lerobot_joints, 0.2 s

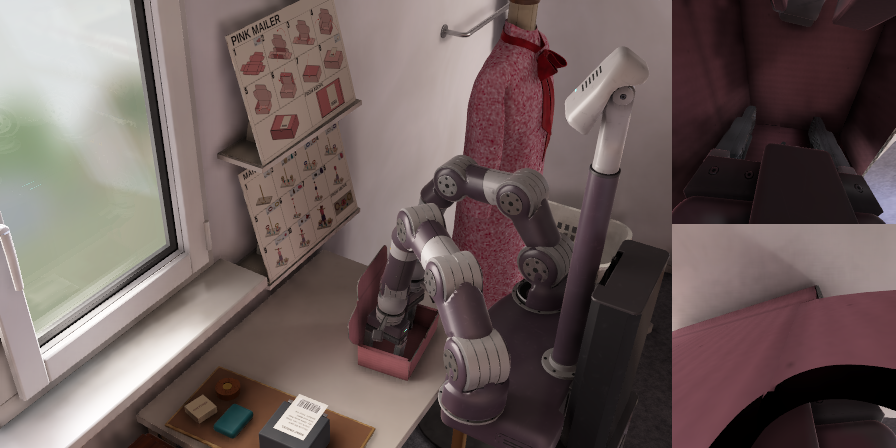R joints 6 31 53 81 36 20 -40, 403 -184 769, -1 20 -98, -2 -98 -20, 30. L joints -39 50 22 89 -20 18 -32, 395 -54 776, 9 6 -99, -100 1 -9, 72. Torso joints 701. Base. Camera -304 1244 2151, 45 -70 -55, -84 -54 0
{"right_j1.pos": 6.5, "right_j2.pos": 30.7, "right_j3.pos": 53.3, "right_j4.pos": 81.3, "right_j5.pos": 35.7, "right_j6.pos": 19.7, "right_j7.pos": -39.5, "right_grip.pos": 32, "left_j1.pos": -39.4, "left_j2.pos": 49.5, "left_j3.pos": 22.3, "left_j4.pos": 88.9, "left_j5.pos": -19.6, "left_j6.pos": 18.4, "left_j7.pos": -32.3, "left_grip.pos": 77, "t1.pos": 700.6, "forward.pos": 0.0, "left.pos": 0.0, "turn_left.pos": 0.0}

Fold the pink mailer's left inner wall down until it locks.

{"right_j1.pos": 6.6, "right_j2.pos": 30.9, "right_j3.pos": 53.9, "right_j4.pos": 80.6, "right_j5.pos": 36.5, "right_j6.pos": 19.8, "right_j7.pos": -40.6, "right_grip.pos": 32, "left_j1.pos": -39.5, "left_j2.pos": 49.5, "left_j3.pos": 22.5, "left_j4.pos": 88.8, "left_j5.pos": -20.0, "left_j6.pos": 18.4, "left_j7.pos": -31.9, "left_grip.pos": 77, "t1.pos": 700.7, "forward.pos": -0.2, "left.pos": -0.1, "turn_left.pos": 0.0}
